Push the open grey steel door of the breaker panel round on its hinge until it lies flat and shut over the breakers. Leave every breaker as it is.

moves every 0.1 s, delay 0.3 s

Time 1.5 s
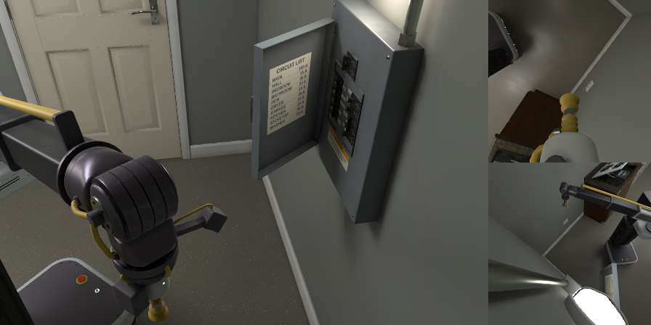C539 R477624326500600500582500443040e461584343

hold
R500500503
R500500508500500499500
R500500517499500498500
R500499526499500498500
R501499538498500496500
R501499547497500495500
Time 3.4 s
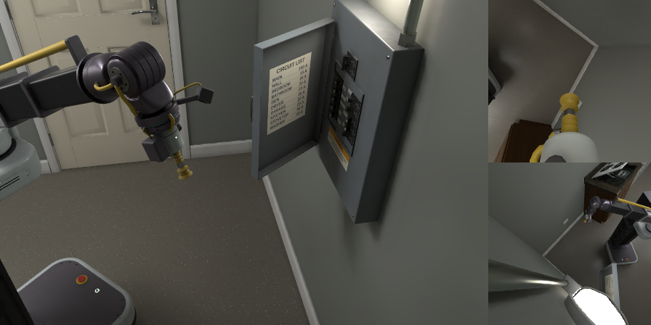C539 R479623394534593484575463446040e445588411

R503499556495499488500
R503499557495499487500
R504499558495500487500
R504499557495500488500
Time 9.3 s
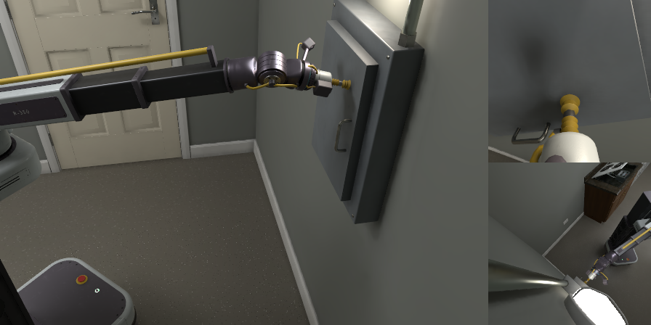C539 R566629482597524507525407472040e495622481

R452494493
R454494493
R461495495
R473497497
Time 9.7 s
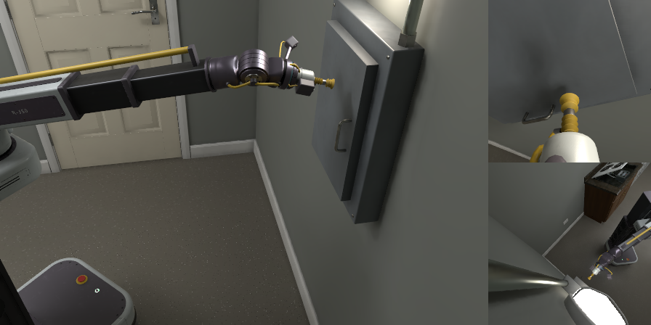C539 R553627481597524507525407472040e482621480

R483498498
hold
R498499499
hold
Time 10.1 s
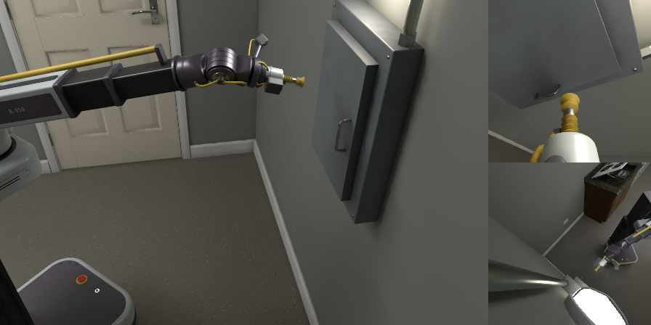C539 R536625479597524507525407472040e466620479

R500500500
hold
hold
hold
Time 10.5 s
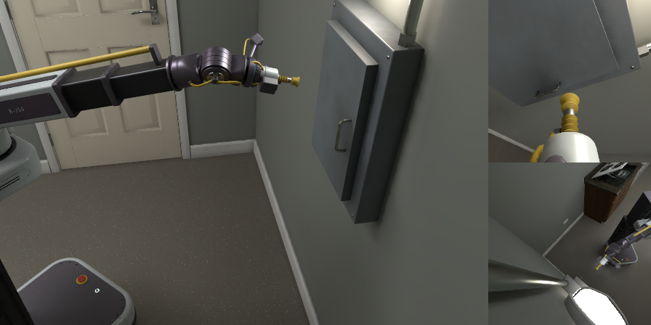C539 R535625478597524507526407472040e464619478

hold
hold
hold
hold
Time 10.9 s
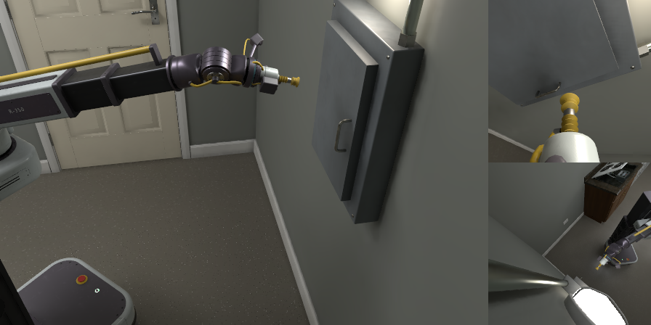C539 R535625478597524507525407472040e464620479

hold
hold
hold
hold
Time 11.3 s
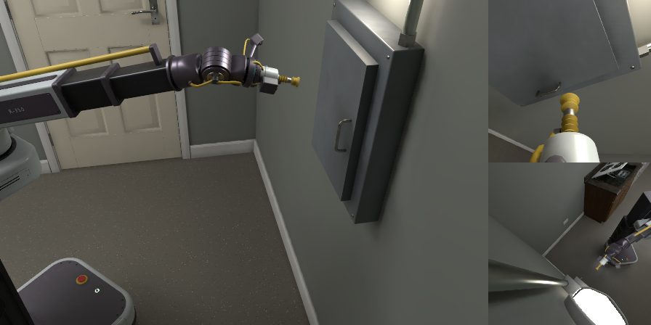C539 R535625478597524507525407472040e464620479

done
